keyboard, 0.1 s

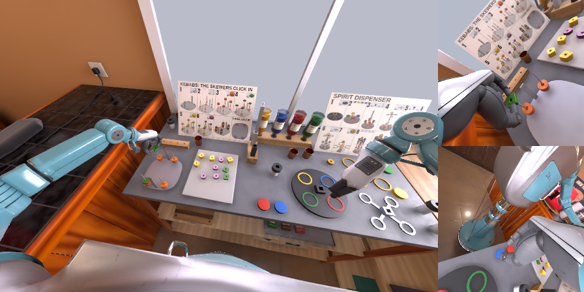R 356 418 185, 0 100 0, -89 0 -46, 10, tips 15 29 124, 16 65 125, 6 44 74. L -299 526 443, 0 100 0, -44 0 -90, 12, tips 17 -28 107, 18 -64 108, 6 -45 63. Base. Head 9 49. Camera 621, 0 75 66, 100 0 0

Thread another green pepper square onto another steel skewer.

L> f8 x12
